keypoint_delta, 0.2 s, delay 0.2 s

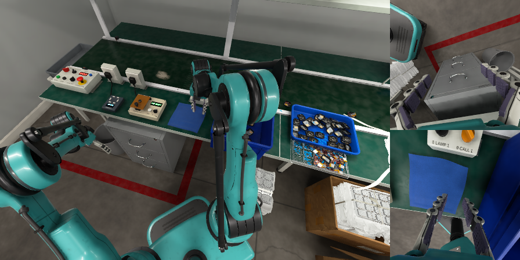R 22 685 580, 0 100 -1, 95 0 -31, 40. L -498 785 400, 6 100 5, -93 3 37, 116. Camera 1524, 0 84 55, 100 0 0

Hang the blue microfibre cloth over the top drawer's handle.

R499537500 L471538509521499528490500472
